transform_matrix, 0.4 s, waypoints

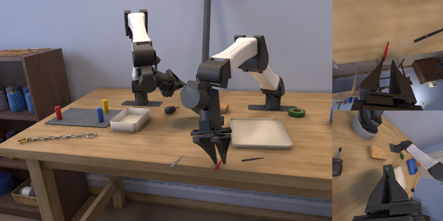R 213 -59 145, -47 74 -47, 2 54 84, 6. L 561 118 21, 41 14 -90, 19 95 23, 22. Camera 1238 168 429, -90 -26 -35, -26 96 -6
right matrix: -0.882 0.018 -0.471 0.213 -0.387 0.544 0.745 -0.059 0.270 0.839 -0.473 0.145; gripper: 0.006
left matrix: -0.892 0.191 0.411 0.561 0.266 0.954 0.135 0.118 -0.366 0.230 -0.902 0.021; gripper: 0.022

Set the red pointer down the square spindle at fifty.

right matrix: -0.882 0.018 -0.471 0.213 -0.387 0.544 0.745 -0.059 0.269 0.839 -0.472 0.145; gripper: 0.000
left matrix: -0.872 0.192 0.449 0.574 0.220 0.976 0.009 0.114 -0.436 0.106 -0.893 0.020
